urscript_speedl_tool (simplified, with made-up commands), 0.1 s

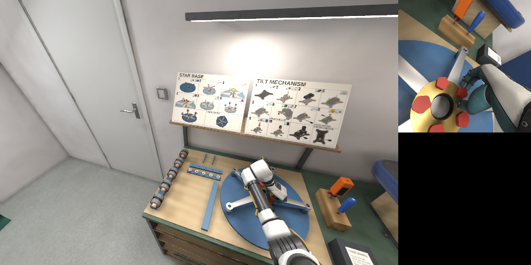R 384 702 398, 0 100 1, 92 0 -38, 26, tips 16 27 124, 24 68 125, 6 67 125, -10 43 56, -22 41 51. Base. Head -13 35. Camera 817, 0 58 82, 100 0 0

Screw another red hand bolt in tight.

speedl(in_tool([0.000, 0.000, 0.000, 0.01, 0.00, -0.04]), a=5)
rq_move(181)
set_thumb([0.000, 0.000, 0.000])
set_index([0.000, 0.000, 0.000])
set_middle([0.000, 0.000, 0.000])
set_ring([0.001, -0.016, 0.016])
set_little([-0.003, -0.012, 0.014])
set_base([0.000, 0.000, 0.00])
set_head([0.00, 0.00])
